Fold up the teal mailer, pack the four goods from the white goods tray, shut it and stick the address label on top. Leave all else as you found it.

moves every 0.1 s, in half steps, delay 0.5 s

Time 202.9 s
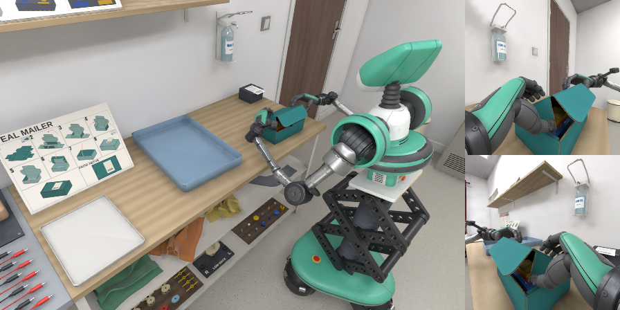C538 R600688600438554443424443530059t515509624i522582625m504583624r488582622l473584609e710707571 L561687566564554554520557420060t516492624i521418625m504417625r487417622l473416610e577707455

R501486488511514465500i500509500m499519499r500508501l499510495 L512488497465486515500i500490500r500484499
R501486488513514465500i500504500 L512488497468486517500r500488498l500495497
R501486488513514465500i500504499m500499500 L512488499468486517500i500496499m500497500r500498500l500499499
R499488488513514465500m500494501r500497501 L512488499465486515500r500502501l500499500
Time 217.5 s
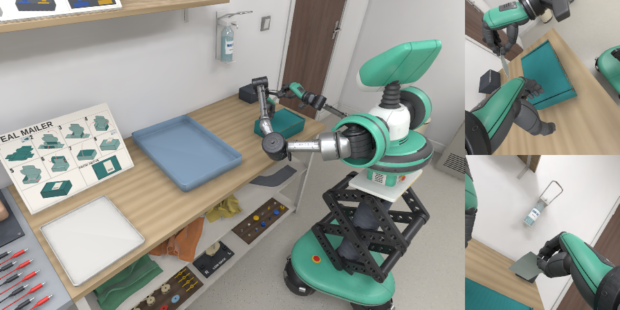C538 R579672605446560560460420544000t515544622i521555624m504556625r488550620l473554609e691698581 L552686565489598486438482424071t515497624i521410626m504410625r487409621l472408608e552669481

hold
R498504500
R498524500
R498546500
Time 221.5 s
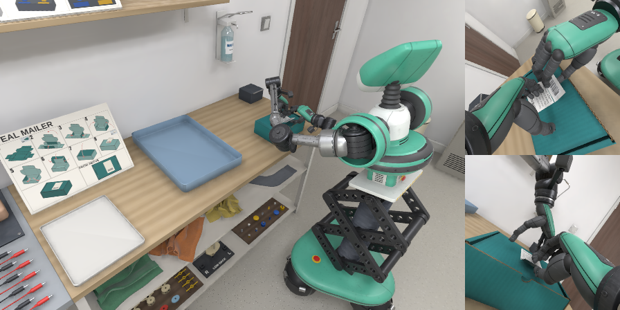C538 R589692581452567556456426551022t515527624i521563625m504563625r487563621l473565609e699709568 L573694586488599490427484433072t515497624i521408625m504411625r487409621l472408608e562671499

R526484520476496478500e491492513 Li500499500m498496501
R526488556476494476500e503484526 Lm498495501
R524490580476492476500e510476537
R518494585476492480500e510474537
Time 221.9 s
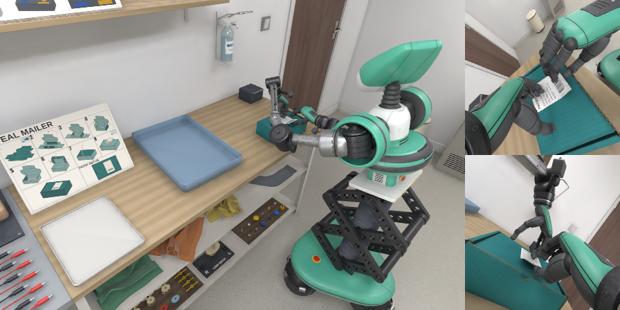C538 R593691577453569555455428552019t514529624i521563625m504563625r487564621l473565609e701710566 L573694586488599490427484433071t515497624i521410625m505411625r487409621l472408608e562671499

R499508574485494487500
R480526558493498493500
R479536532 Lm498495502
R491534511
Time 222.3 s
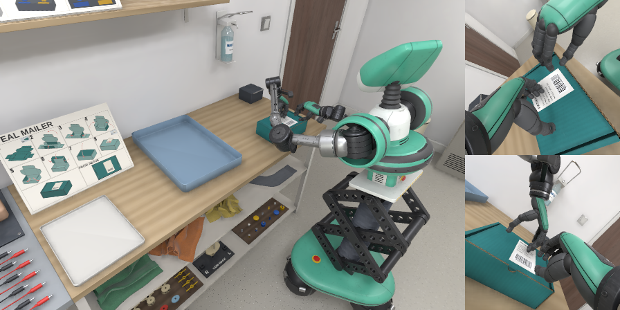C538 R599689582463584540443445561018t515530624i521563625m504563625r487564621l473565609e700708569 L573694586488599490427484433071t515497624i521410625m504411625r487409621l472408608e562671499

R500522500 Lm499495502
hold
Lm500495501
Rt500497501
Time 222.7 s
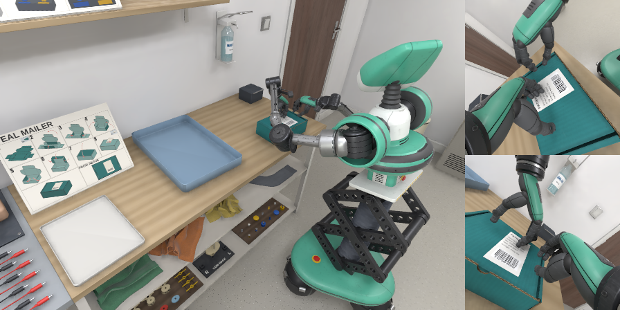C538 R599692595469590531437456564018t515530624i521563625m504563625r487564621l473565609e702704574 L573694586488599490427484433071t515497624i521410625m504410625r487409621l472408608e562670499

Rt500496501 L500512498m500495501
L507510489
Rt501495501 L516510478m501495500
L523508470
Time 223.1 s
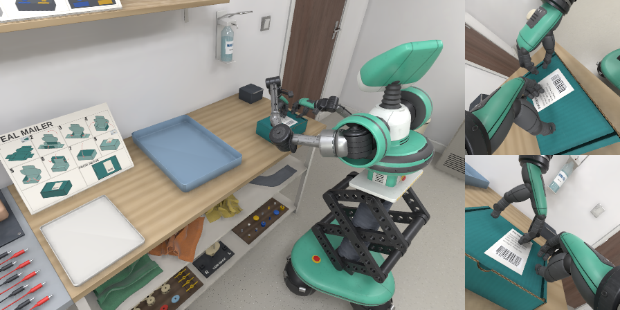C538 R599695595469590531437456564016t515533624i521563625m504563625r487564621l473565609e703705574 L573694586488599490427484433072t515497624i521410625m503410626r487409621l472408608e562670499

Rt501495501 L525508467m502496500
Rt501494502 L525508469m503498501
L525508469
L525508469m502500501
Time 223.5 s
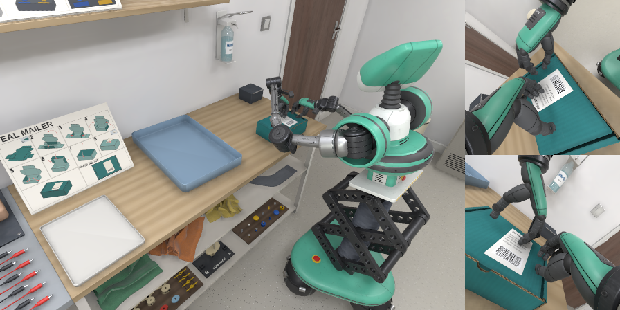C538 R598695595469590531437456564016t515533624i521563625m504563625r487564621l473565609e703705574 L574694585488599490428484433072t515497624i521410625m502409626r487409621l472408608e562671498

R498508502t500493501 L523508470m502500501
L523508470
L523508472m502500501
Rt500493501 L514506481
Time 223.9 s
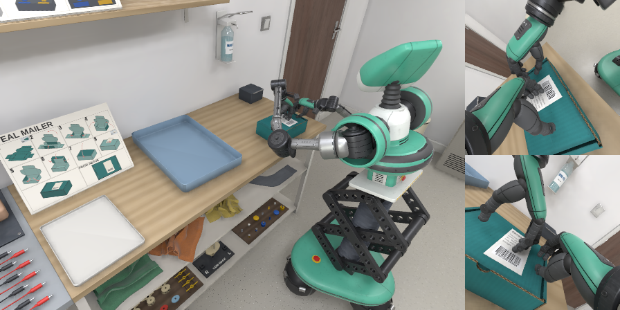C538 R598695595469590531437456564016t515532624i521563625m504563625r487564621l473565609e703705574 L579694579487599490428484433073t515497624i521410625m503407625r487409621l472408608e560674494

Lm501500500
L500506496
Rt500493502
R498502500t500489502i500503500m500503500r500503500l499504500 L498500498l500499500
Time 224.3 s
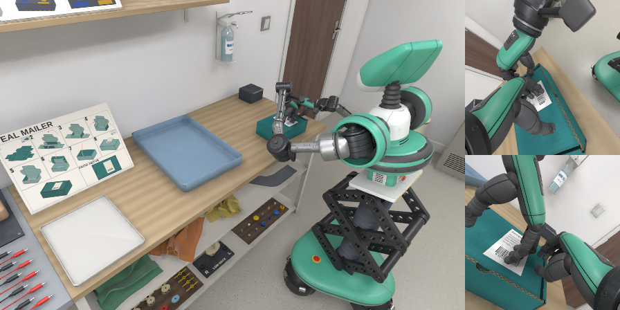C538 R598695596469590531437456564017t515531624i521563625m504563625r487564621l473565609e703705574 L584694573487599490428484433072t515497624i521410625m504408626r487409621l472408608e559677490

R500470502498498498500t500482501i500509500m500509500r500509500l499509500 L496468496498498500500m500500501
R506436503498496498500t500475500i500514500m500513500r501510500l500512500 L489434491500494500500
R523426512497486494500t500480499i500517500m500517500r500516500l500515500 L470424477506482497500
R540442520495476488500t500487499i500518500m500518500r500514501l501515500 L446442457510468495500m499501499
R551458527493470487500i500514500m500515500r500514500l500512499 L428460445511460493500
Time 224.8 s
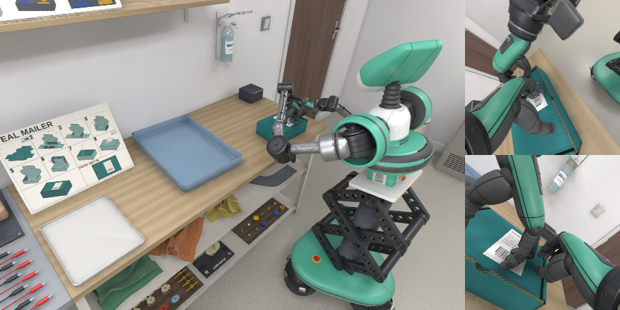C538 R598695596469590531437456564017t515531624i521563625m504563625r487564621l473565609e703705574 L586694571487599490428484433072t515497624i521410625m505409625r487409621l472408608e559678488

R555464531490468485500r500511500 L422466441513456493500
R557466533490466485500l500504499 L422468439515454492500
R557466531490466485500m500501500r500503500 L422468439515454492500
R557466529490466483500 L422470439513454493500
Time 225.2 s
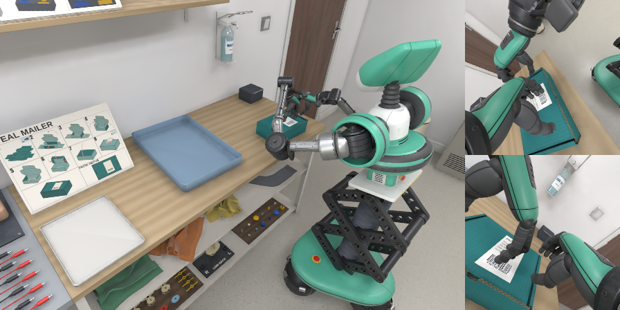C538 R600685597470591529433458562053t515509625i521577626m504576626r488575622l473578610e699702577 L583684569489599490431485429072t515497624i521410625m505409626r487409621l473408608e557674488

R557466529490466483500 L422470439513454493500
R557466531490464485500 L424468439515454492500
R553470529490466485500 L428470445514456495500
R534480517495480490500 L454482464508472497500
